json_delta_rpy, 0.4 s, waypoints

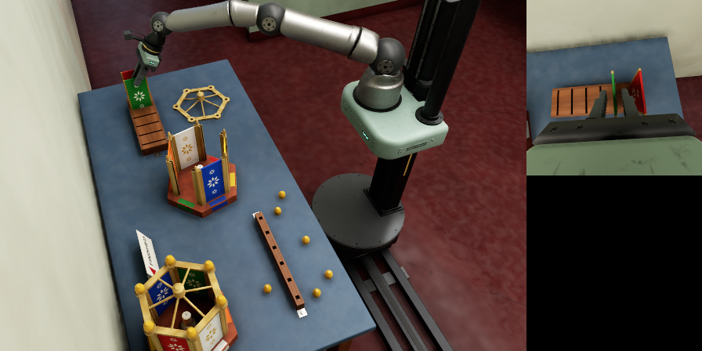R 789 -373 158, 56 2 -83, 0 -100 -3, 26. Camera 852 1023 1202, -23 -60 -76, -93 36 0

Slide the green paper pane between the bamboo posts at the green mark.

{"arm": {"position": {"x": 0.1, "y": -0.3, "z": 0.2}, "rotation": {"roll": 0.0, "pitch": 0.0, "yaw": 0.1}, "grip": 0.00}}
